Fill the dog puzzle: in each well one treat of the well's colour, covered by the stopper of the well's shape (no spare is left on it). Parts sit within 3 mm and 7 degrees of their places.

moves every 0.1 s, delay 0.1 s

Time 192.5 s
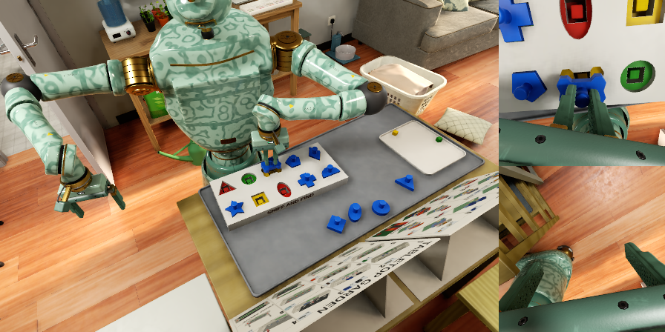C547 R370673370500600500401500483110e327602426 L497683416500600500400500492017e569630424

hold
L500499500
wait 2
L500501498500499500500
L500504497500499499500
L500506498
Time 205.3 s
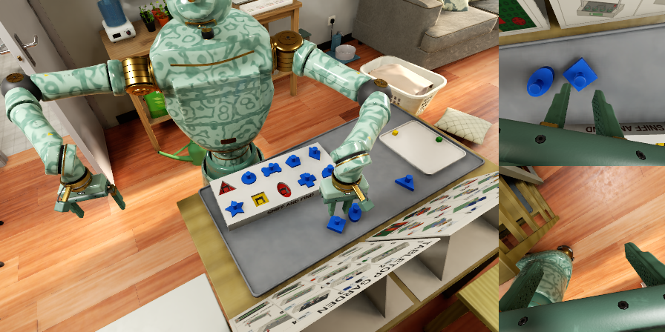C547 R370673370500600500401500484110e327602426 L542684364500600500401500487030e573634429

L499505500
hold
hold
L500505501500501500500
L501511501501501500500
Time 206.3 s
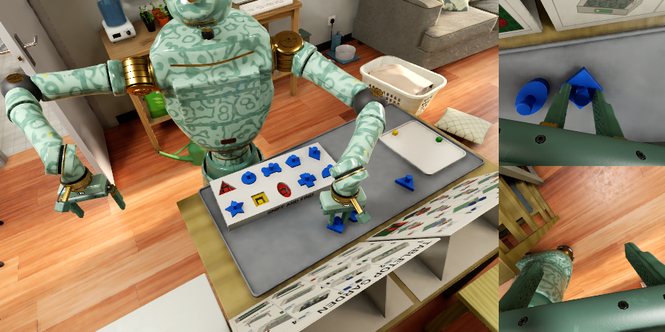C547 R370673370500600500401500483110e327602426 L542694364500600500401500488030e572639430

L500499500500500500470
hold
hold
hold
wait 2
L500491501
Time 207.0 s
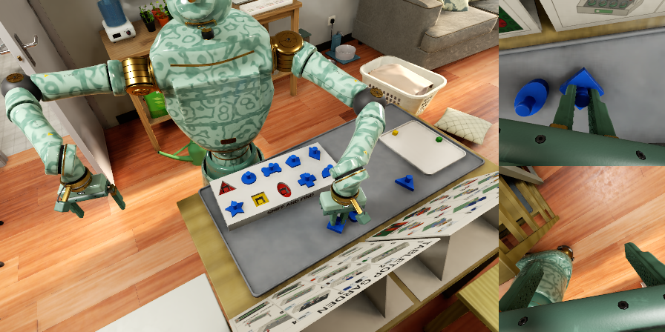C547 R370673370500600500401500484110e327602426 L542694364500600500401500488017e572639430

L497482502
L484480507500503500500
L470481512500507500500
L461486516500510500500
L456491518500513501500
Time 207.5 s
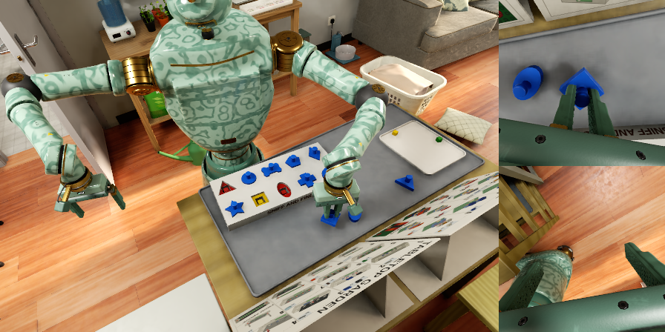C547 R371673370500600500401500484110e327602426 L535686366500600500400500493017e572635429

L454495518500516501500
L454497518500517500500
L455499518501516500500
L454499519501517501500
L456499518500517501500e480506485
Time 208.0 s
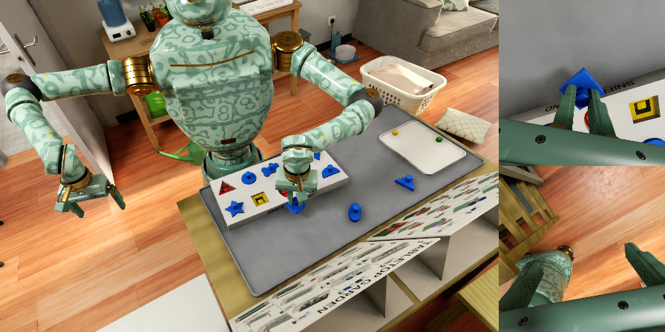C547 R370673370500600500401500484110e327602426 L510684376501600500402501522017e566635422

L458498517500515500500e478506485
L464499515500513500500
L471499512500511501500
L480499508500507501500
L488499505500504500500
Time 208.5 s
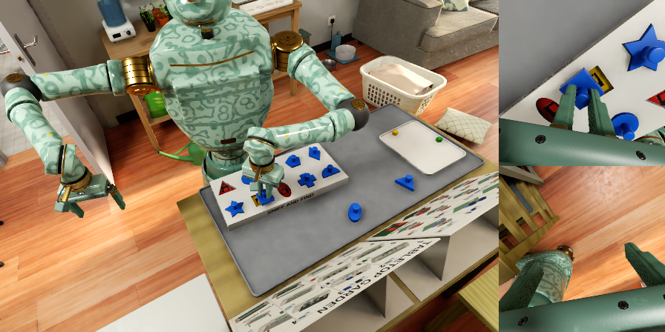C547 R370673370500600500401500484110e327602426 L489684385500600500412500548017e555637415

L495499503500502500500
L499499501
hold
hold
L501502499
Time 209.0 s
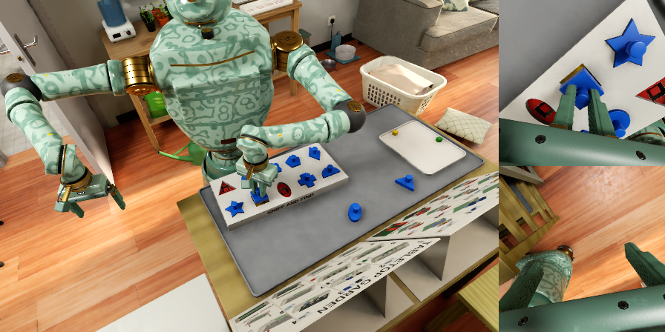C547 R370673370500600500401500483110e327602426 L486684386500600500414500551017e553637414

L502504499
L501505500
L500506500
L500506500
L500505500
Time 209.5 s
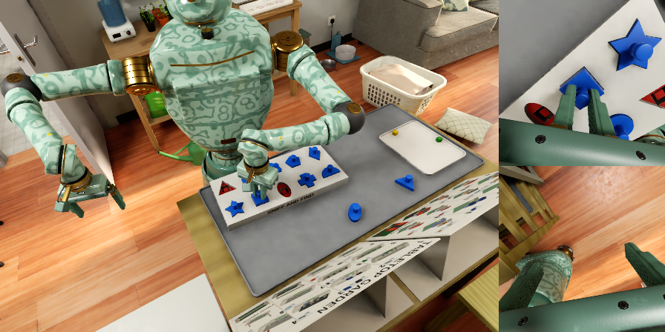C547 R370673370500600500401500484110e327602426 L486686386500600500414500551017e553638414

L500504501
L500503501
L500502500
hold
hold
L500501501500499500513
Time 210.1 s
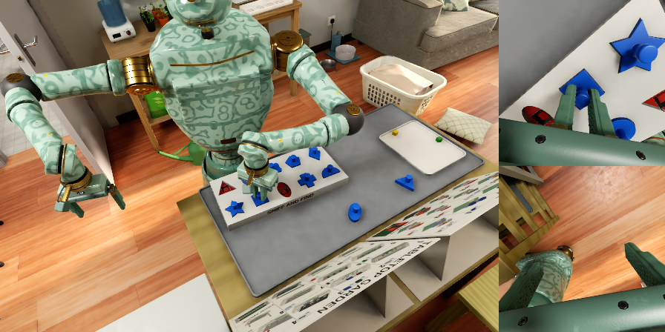C547 R370673370500600500401500484110e327602426 L486688386500600500414500551017e552640414

hold
hold
L500499500
L500497500
L500490500
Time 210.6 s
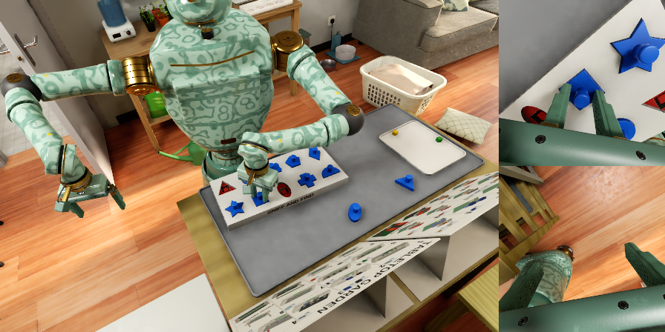C547 R370673370500600500401500483110e327602426 L486688386500600500414500550030e552640414

L502481500
L507471500
L515465499e512476501
L530474496500499500500e521485510
L543488493500497500500e528494519
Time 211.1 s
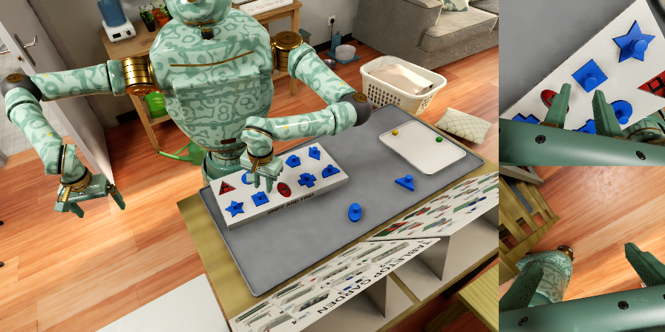C547 R370673370500600500401500483110e327602426 L493674385500600499413500550030e559630415

L549497492500497500500e530499524
L550500493500498500500e528501525
L550500492500498499500e525502525
L550500492500497499500e521501523
L551499492500497499500e520501523
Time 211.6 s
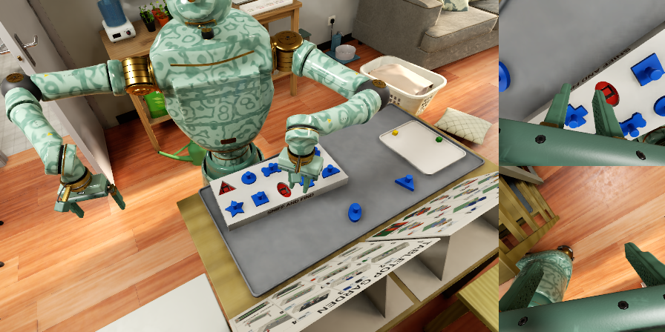C547 R370673370500600500401500484110e327602426 L521674380500600500411500545030e574630429

L551500492500497500500
L550502492500497500500
L549504493
L546510493500498499500
L542516493500497499500
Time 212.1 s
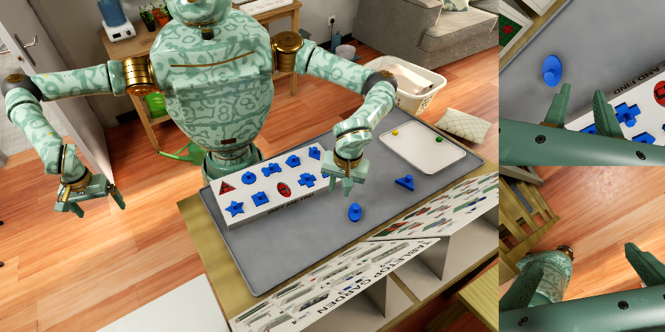C547 R370673370500600500401500483110e327602426 L546675376499600500409499542030e580631438

L530522495
L517524498499498499500
L507519499
L502512500
L500505500500500500500
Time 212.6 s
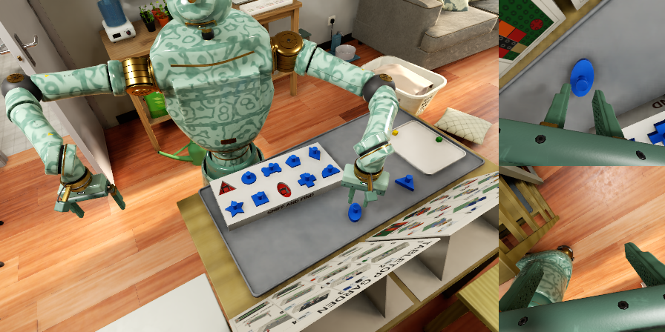C547 R370673370500600500401500484110e327602426 L558687374500600500408500538030e582636443

hold
hold
L498505499
L498511498
L499515499
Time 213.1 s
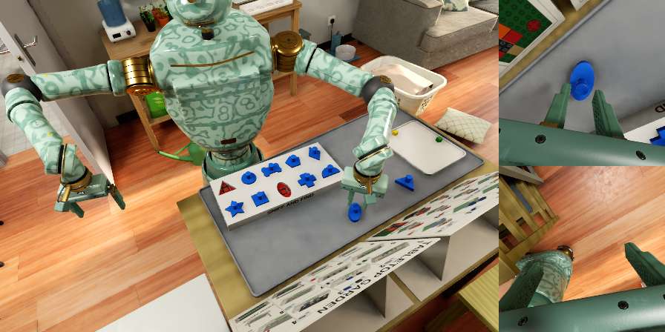C547 R370673370500600500401500483110e327602426 L557689373500600500408500538030e581637442

L500516500
L500511501
hold
hold
L500499500500501500470
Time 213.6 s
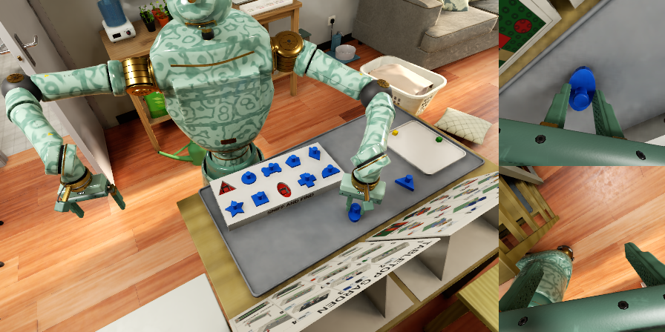C547 R370673370500600500401500483110e327602426 L557694373500600500408500538030e580640442

hold
hold
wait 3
L500491501
L497483502500499500500
L487479506500496500500
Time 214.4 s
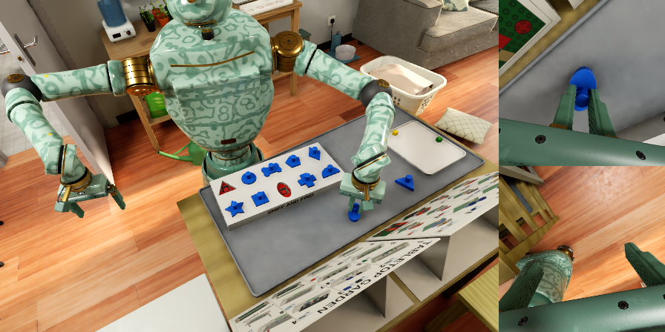C547 R371673370500600500401500483110e327602426 L557693373500600500408500539017e580639442

L475479511500493500500
L465484514500489500500
L459490516500486501500
L457495517500484501500
L456497518501482501500
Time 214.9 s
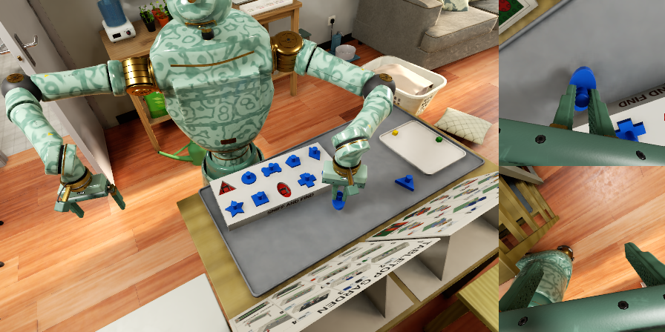C547 R370673370500600500401500484110e327602426 L543684379500600499403501524017e581635441

L456498518501481501500
L456499518500482501500e489501485
L457500517500483501500
L459500517501483501500
L465500514501485500500
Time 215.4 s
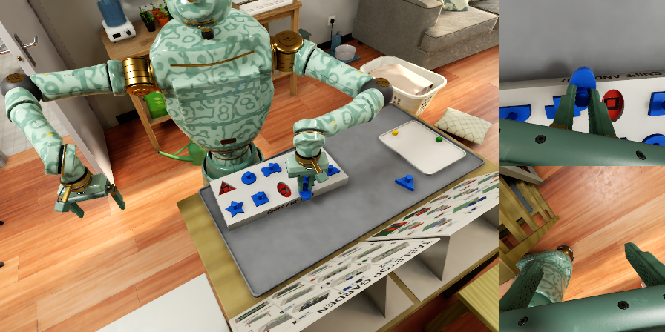C547 R370673370500600500401500484110e327602426 L516683389500600499401500486017e574633431

L473500511500488500500
L482500508500492501500
L490501505500496501500
L496501502500498500500
L499500501
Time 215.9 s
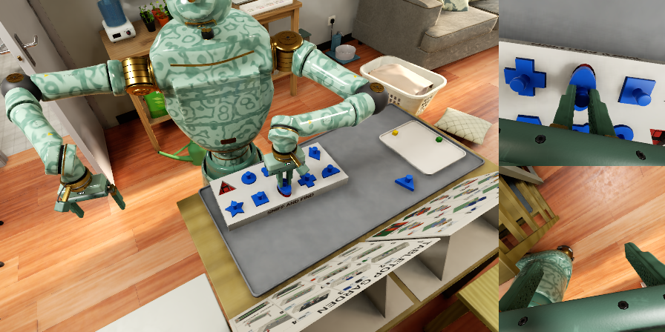C547 R370673370500600500401500483110e327602426 L506684394500600499405500470017e571632426

hold
hold
L501501499
L501503499
L501505500
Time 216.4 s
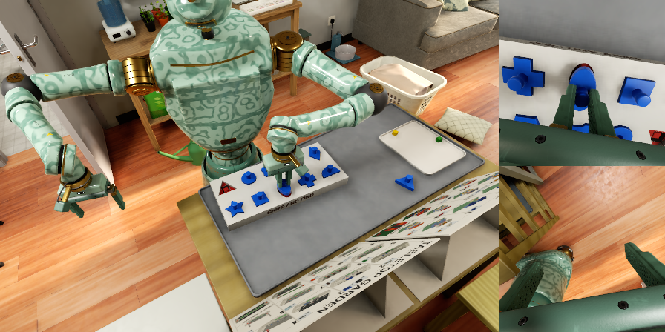C547 R370673370500600500401500483110e327602426 L505684394500600500405500469017e570633426

L501506500
L500506500
L500505501
L500504501
L500503500
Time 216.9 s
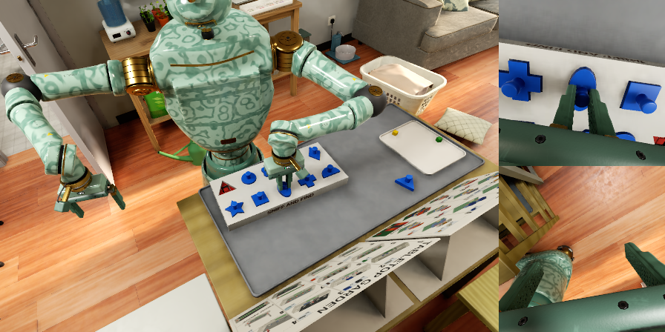C547 R370673370500600500401500484110e327602426 L506688394500600500405500470017e570635427

hold
hold
L500500501500500500513
hold
hold
hold
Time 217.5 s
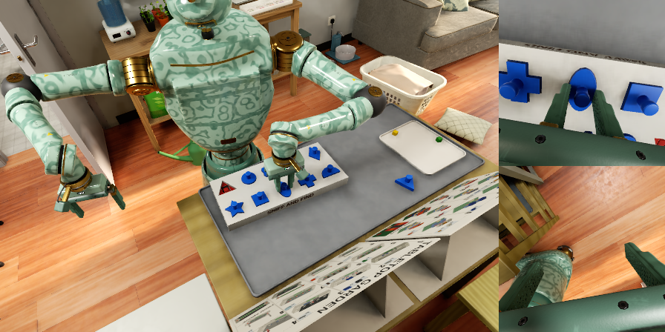C547 R370673370500600500401500484110e327602426 L506688393500600500405500470030e570635427

L500498500
L500490500
L501480501
L509470501
L519464501500499500500e514478510
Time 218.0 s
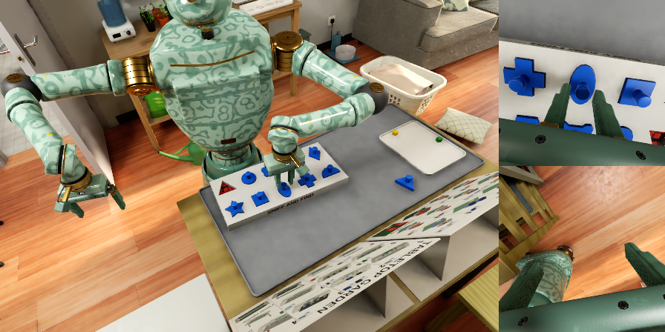C547 R370673370500600500401500484110e327602426 L506682394500600500405500470030e571632426

L533471503e521484522
L545481504
L551491503500499500500
L552498503
L553500504500499499500
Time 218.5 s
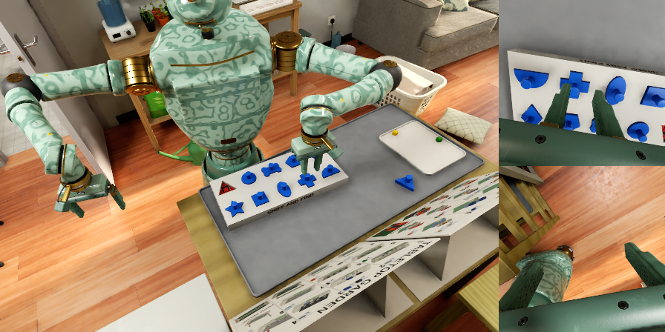C547 R370673370500600500401500483110e327602426 L531671395499600499405499468030e585624444

L553500504500498499500
L552500504
L552500504
L553500504500499500500
L553500503
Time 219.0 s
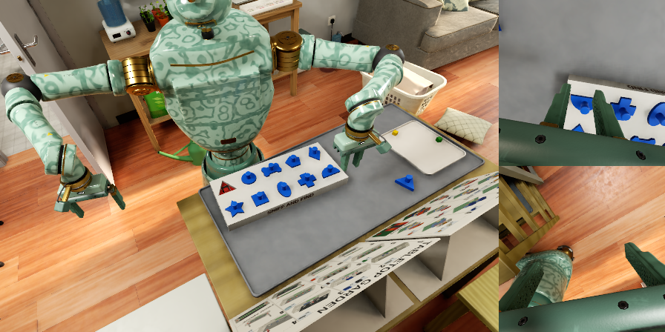C547 R370673370500600500401500484110e327602426 L558671397499600499406499466030e591623460

L553500503500499499500
L552501504500498499500
L551504504
L552509504500499499500
L548515503500499499500
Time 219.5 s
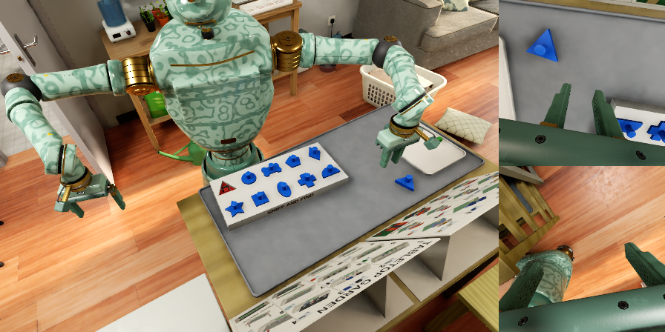C547 R370673370500600500401500483110e327602426 L590673399499600500407499464030e593621472

L543521502500499499500
L530524501500499499500
L517525501
L507521501
L501513500
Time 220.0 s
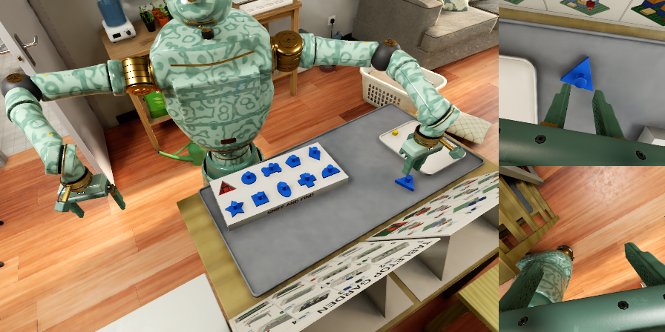C547 R371673370500600500401500484110e327602426 L605686400499600500407499462030e593624471

L500506500
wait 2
L499499500
L499500500
L500505499
L501510498
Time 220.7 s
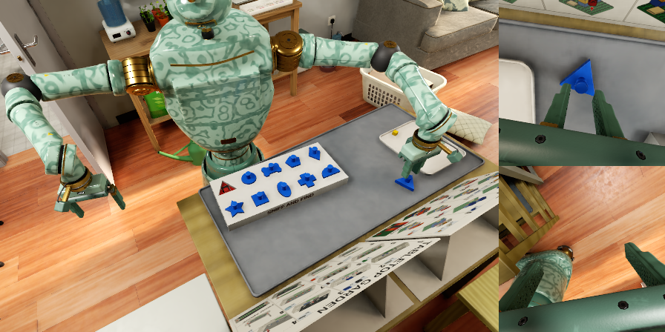C547 R370673370500600500401500483110e327602426 L605687400500600500407500462030e593625471

L501514499
L501516500
L500511500
hold
hold
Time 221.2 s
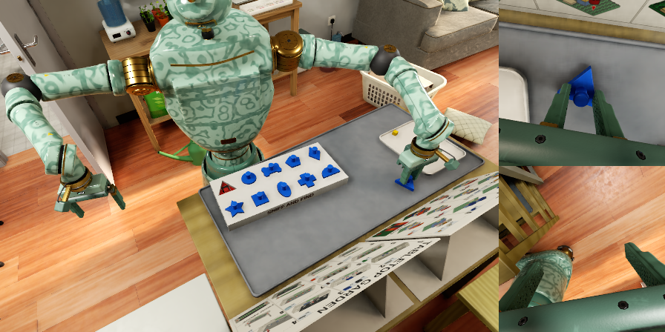C547 R371673370500600500401500483110e327602426 L605694399500600500407500462030e592627469

L500499501500500500470
hold
hold
hold
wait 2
L500490501
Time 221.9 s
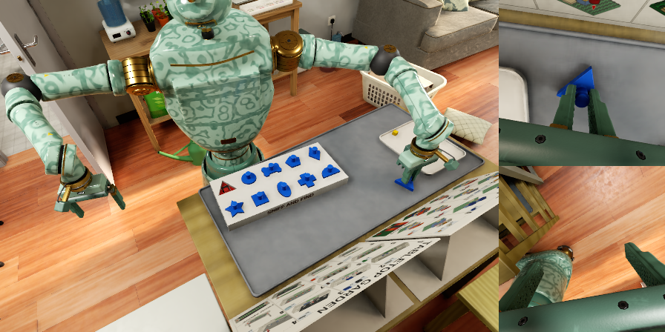C547 R370673370500600500401500484110e327602426 L605694399500600500407500462017e592627469

L498480500
L490470500500501500500
L480465500500503500500
L467469500500506500500
L456477500500507500500
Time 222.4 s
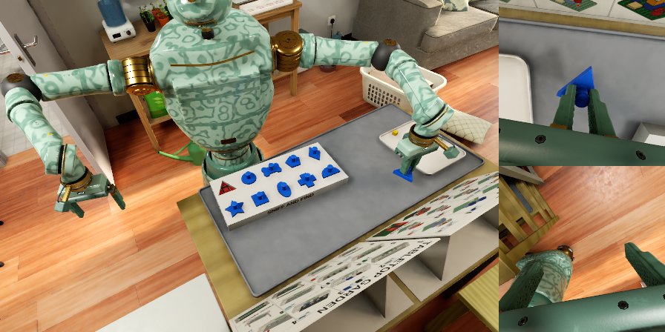C547 R370673370500600500401500484110e327602426 L597679399500600499406500467017e593623472

L450484500501508500500
L448490499501509501500
L447496499500510501500
L447499500500509501500
L446499500500509501500
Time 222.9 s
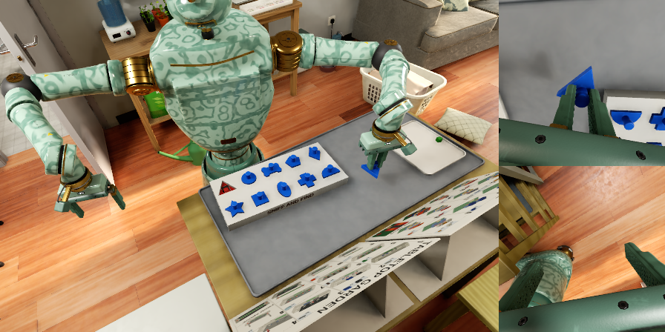C547 R370673370500600500401500483110e327602426 L572675399501600499402501481017e592623469

L447499500500509501500
L448500500501509501500
L448500500501509501500
L448500500500509501500e489502467
L448500500500510500500
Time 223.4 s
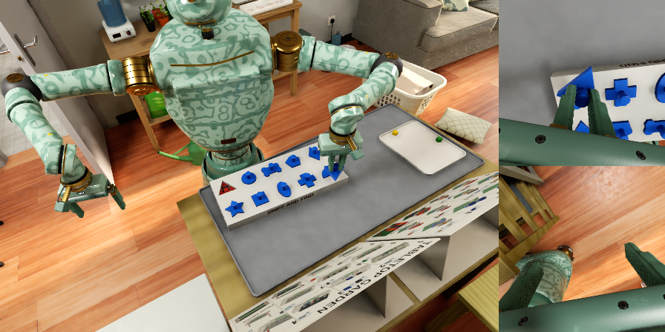C547 R371673370500600500401500484110e327602426 L542675398500600500400500499017e589627456

L448499500500509500500
L448499500500509501500
L448500500500509501500
L448500500500509501500
L448499499500509501500e467504461
